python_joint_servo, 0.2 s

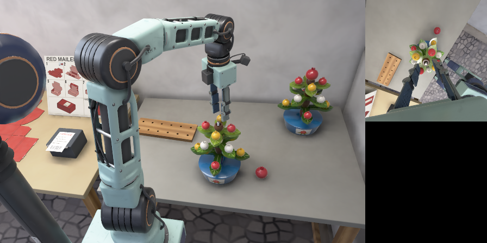R joints -3 8 -30 100 4 72 21, 418 -176 305, 1 -1 -100, -75 -66 0, 42. Torso joints 287. Base. Camera -312 -261 890, 73 22 -64, 20 -97 -10
arm.servo_j([-0.055, 0.140, -0.530, 1.747, 0.073, 1.259, 0.362])
arm.gripper.move(0.042)
torso.move(0.287)
base.move(0.000, 0.000, 0.000)

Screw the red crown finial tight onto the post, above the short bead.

arm.servo_j([-0.005, 0.194, -0.541, 1.665, 0.103, 1.306, 0.265])
